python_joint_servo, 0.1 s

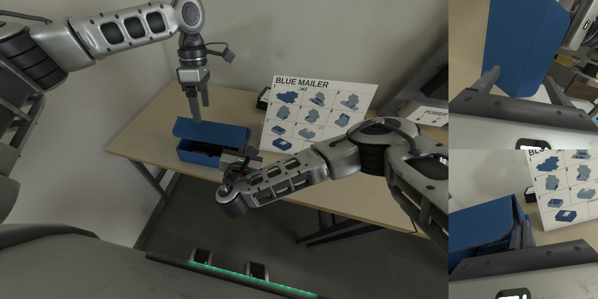R joints 75 2 -122 109 -4 -111 123, 437 13 928, 98 -5 -19, -6 -100 -3, 2. L joints 93 37 -86 88 104 -98 -33, 458 155 1022, -18 -9 -98, -98 -8 19, 93. Torso joints 429. Base. Head 12 52. Camera 114 15 1296, 61 13 -78, 20 -98 0
right.servo_j([1.301, 0.041, -2.124, 1.898, -0.064, -1.943, 2.148])
right.gripper.move(0.002)
left.servo_j([1.626, 0.640, -1.509, 1.528, 1.810, -1.708, -0.571])
left.gripper.move(0.093)
torso.move(0.429)
base.move(0.000, 0.000, 0.000)
head.move(0.205, 0.901)

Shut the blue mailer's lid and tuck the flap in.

right.servo_j([1.305, 0.042, -2.118, 1.904, -0.059, -1.947, 2.145])
right.gripper.move(0.000)
left.servo_j([1.650, 0.513, -1.547, 1.426, 1.841, -1.780, -0.620])
left.gripper.move(0.096)
torso.move(0.426)
head.move(0.206, 0.898)
